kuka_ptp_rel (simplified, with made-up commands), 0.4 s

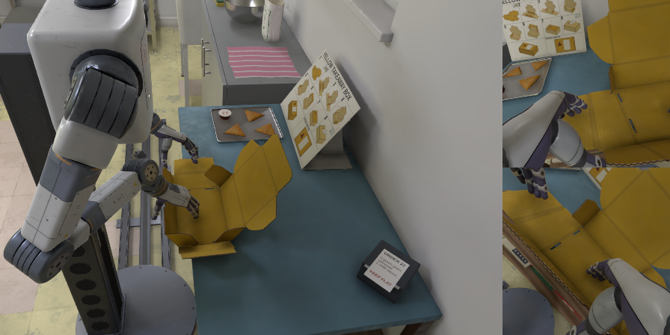R joints -30 14 -54 115 -38 -64 46, 164 7 823, -11 -3 -99, 96 25 -11, 96, tips 15 -12 123, 21 106 124, 4 107 125, -13 107 122, -27 103 103. L joints -60 22 -2 120 23 -14 28, 189 213 843, 11 -46 -88, -97 -24 0, 88, tips 15 5 124, 21 -99 125, 4 -98 125, -13 -99 121, -27 -99 105. Torso joints 864. Base. Camera 196 -827 1761, 17 73 -67, 99 -15 8

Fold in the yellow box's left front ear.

R: PTP_REL {A1 0.04, A2 -0.16, A3 -0.06, A4 -0.12, A5 -0.10, A6 -0.08, A7 -0.02}
L: PTP_REL {A1 5.46, A2 -4.79, A3 -1.64, A4 0.43, A5 -2.93, A6 -6.31, A7 -0.89}
L: GRIP(88.5)
L: SET_thumb({thumb_x 0.6, thumb_y -0.7, thumb_z 0.9})
